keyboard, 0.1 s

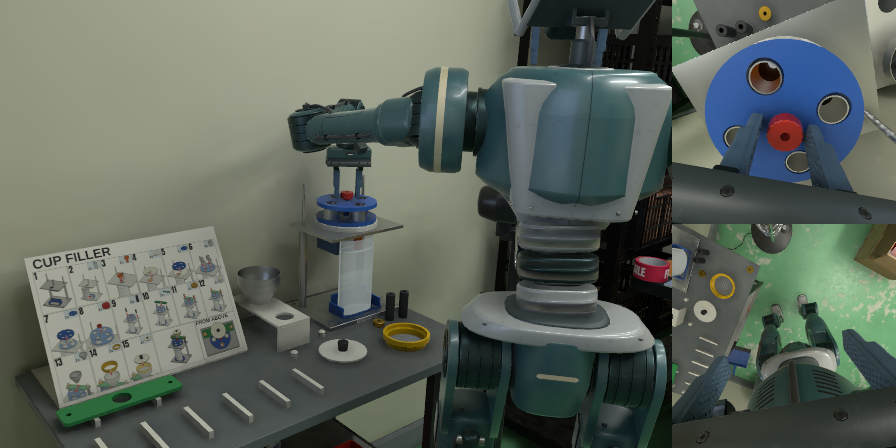R 454 32 1342, 0 100 0, 98 0 -19, 110. L 40 388 1653, 0 100 0, -99 0 -11, 42. Base. Camera 705, 1 27 96, 100 -3 0

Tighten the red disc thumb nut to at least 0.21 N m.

-
